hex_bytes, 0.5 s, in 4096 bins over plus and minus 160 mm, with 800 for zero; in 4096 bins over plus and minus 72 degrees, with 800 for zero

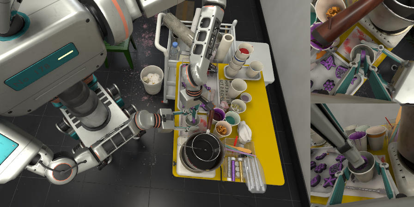R 158 828 290, 92 37 12, 13 0 -99, 61. L 151 793 299, 10 97 -23, -92 0 -40, 10. Camera 871, -3 91 42, 100 3 0

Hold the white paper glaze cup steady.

80080280080080080094E7F38028B4800800800F2C
